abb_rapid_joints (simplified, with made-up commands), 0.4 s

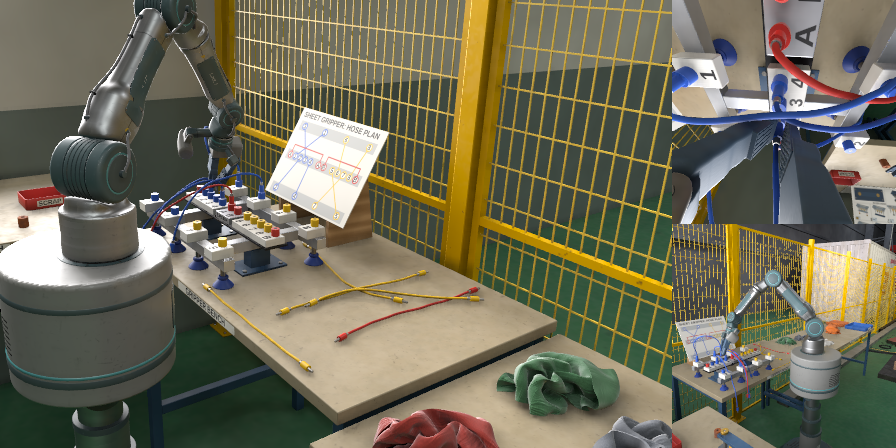R joints -43 37 105 41 29 -77, 423 469 1027, -3 41 -91, -100 7 6, 10. Torso joints 296. Base. Camera -146 -1365 1599, 44 83 -34, 89 -46 4
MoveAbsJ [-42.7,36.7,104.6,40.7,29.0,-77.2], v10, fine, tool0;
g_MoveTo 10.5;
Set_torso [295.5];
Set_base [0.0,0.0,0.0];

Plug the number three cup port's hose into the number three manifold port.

MoveAbsJ [-42.5,38.0,104.4,42.0,28.3,-78.9], v20, fine, tool0;
g_MoveTo 0.2;
Set_base [0.2,0.1,0.0];
